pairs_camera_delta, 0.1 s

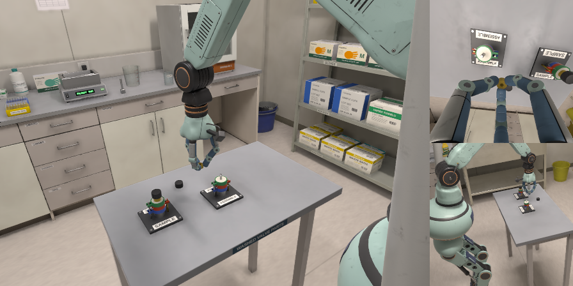R -41 57 806, 4 89 46, -98 12 -16, 13, tips 0 -14 146, 13 8 146, -13 7 145. Base. Camera 524, -3 -89 -45

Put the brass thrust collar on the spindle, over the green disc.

position x=+43 y=-2 z=-8 rotation rx=-0.9 ry=-8.4 rz=-4.4 grip=-13 thumb thumb_x=+0 thumb_y=+10 thumb_z=-6 index index_x=-13 index_y=-9 index_z=-8 middle middle_x=+13 middle_y=-7 middle_z=-7 | base forward=+0 left=+0 turn_left=+0.0
